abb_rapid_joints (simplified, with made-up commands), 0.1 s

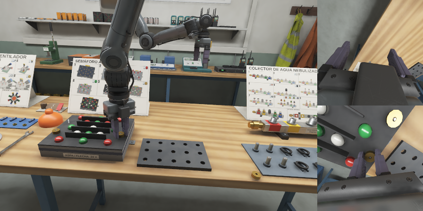R joints -40 85 -67 114 20 -27 150, -59 -435 70, 0 0 -100, 95 32 0, 25. L joints 24 -11 -39 89 16 -115 25, 461 -51 271, 0 0 -100, 0 -100 0, 94. Torso joints 689. Base. Camera -104 -979 399, 30 88 -38, 95 -30 4
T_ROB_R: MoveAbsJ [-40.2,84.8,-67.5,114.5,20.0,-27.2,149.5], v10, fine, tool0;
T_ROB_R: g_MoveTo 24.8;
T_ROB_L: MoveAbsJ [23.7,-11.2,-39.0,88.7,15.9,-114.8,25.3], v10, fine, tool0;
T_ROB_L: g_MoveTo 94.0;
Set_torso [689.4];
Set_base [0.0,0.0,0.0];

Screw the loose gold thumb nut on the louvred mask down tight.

T_ROB_R: g_MoveTo 39.8;
Set_base [-0.2,0.1,0.0];
